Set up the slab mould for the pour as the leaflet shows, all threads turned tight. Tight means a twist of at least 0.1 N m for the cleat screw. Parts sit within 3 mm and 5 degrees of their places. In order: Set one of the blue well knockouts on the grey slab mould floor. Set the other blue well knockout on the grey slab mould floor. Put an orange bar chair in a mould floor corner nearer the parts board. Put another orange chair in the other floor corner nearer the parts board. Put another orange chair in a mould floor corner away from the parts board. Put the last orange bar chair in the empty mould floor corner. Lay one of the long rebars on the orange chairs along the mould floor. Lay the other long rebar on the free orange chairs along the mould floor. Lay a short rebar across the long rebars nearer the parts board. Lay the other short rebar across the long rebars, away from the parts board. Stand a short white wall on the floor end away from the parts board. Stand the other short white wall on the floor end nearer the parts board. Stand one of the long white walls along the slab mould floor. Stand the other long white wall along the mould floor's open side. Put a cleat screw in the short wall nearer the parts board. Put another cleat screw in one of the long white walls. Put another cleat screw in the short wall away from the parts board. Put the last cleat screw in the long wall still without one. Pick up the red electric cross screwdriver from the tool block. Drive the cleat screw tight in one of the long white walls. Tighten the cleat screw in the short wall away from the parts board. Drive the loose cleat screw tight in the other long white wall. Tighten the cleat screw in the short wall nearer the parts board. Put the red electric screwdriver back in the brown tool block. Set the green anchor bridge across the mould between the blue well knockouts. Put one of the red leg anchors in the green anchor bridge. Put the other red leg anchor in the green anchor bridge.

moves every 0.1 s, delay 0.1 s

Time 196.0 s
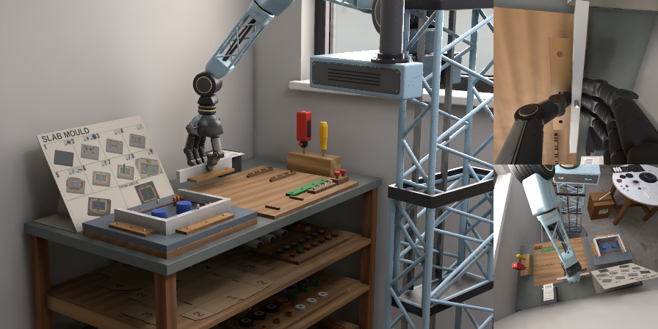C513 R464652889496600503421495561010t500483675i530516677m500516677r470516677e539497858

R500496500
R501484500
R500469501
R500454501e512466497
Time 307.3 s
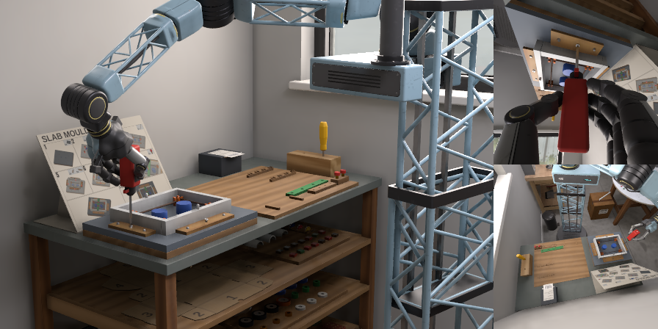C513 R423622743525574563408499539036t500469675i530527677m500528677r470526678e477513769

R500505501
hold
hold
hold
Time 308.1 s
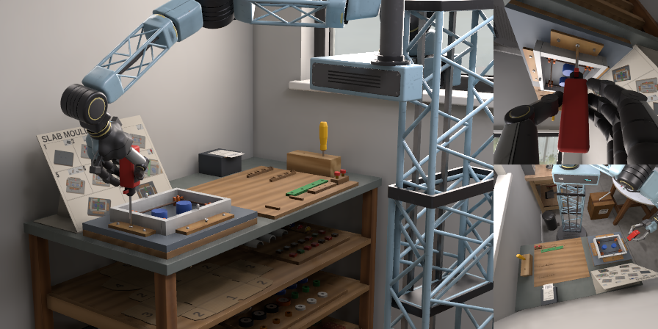C513 R423623743525574563408499539036t500469675i530527677m500528677r470526678e477513769

hold
hold
hold
R501504501e500506503
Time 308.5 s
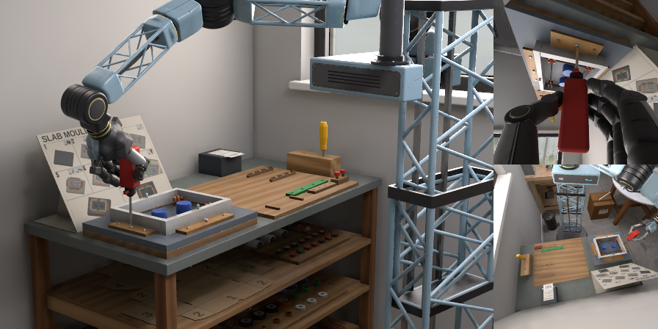C513 R423623743525574563408499538036t500469675i530527677m500528677r470526678e477513769

hold
hold
hold
R501505501
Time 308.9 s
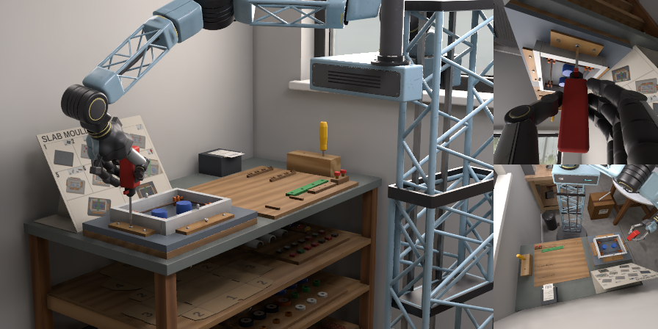C513 R423623742525574563407499538036t500469675i530527677m500528677r470526678e477514770

hold
hold
hold
R501502502
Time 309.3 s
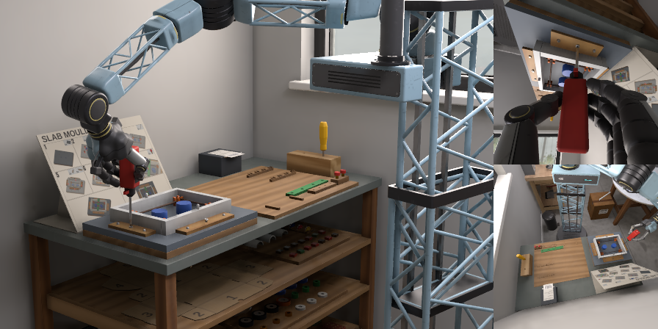C513 R422623742524574563407499537036t500469675i530527677m500528677r470526678e477514769

R501499502
R502499502500498500500
R502499501500495500500
R502498501500493500500
R501495501500493500500
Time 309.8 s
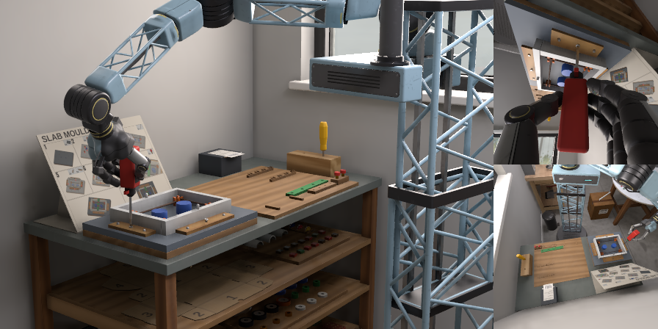C513 R423623743522574564406499533036t500469675i530527677m500528677r470525678e478513770

R502484500
R505473501e503481507
R514466503e505476514
R526468507e508471521
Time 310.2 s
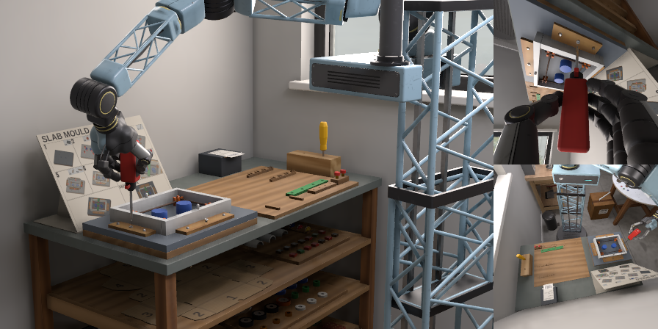C513 R423618743517574565404499527036t500469675i530527677m500528678r470526678e479507772

R538477510e510473526
R547488512500500499500e511477528
R552497512e512481529
R552498513499500499500e511483525
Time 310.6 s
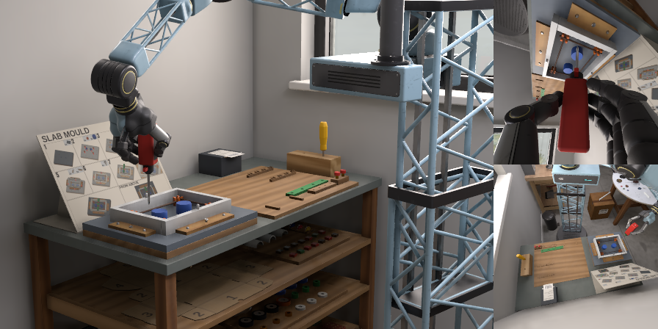C513 R438608747517574565404499527036t500469675i530527678m500528678r470526678e483496782

R553501513e511487525
R552503513e510489522
R546510511e507497517
R537516509e503505511
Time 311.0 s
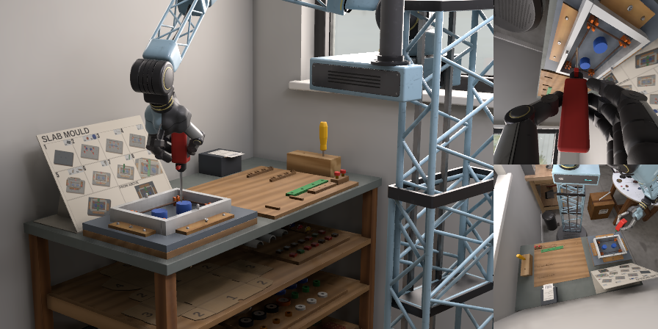C513 R461609753517575564403499526036t500469675i530527678m500528678r470526678e488489794

R527520506
R519519504
R511513502
hold
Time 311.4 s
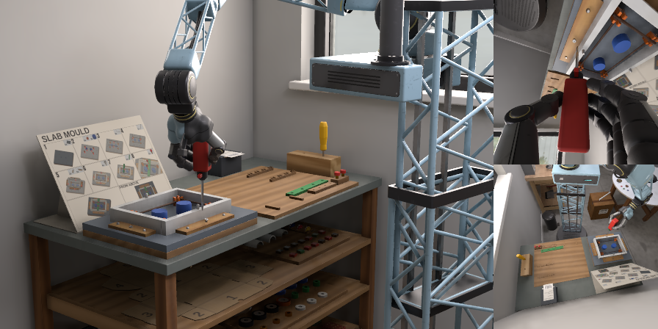C513 R471616755517575564404500526036t500469675i530527678m500528678r470526678e488492796

hold
hold
R501503498
R502508497
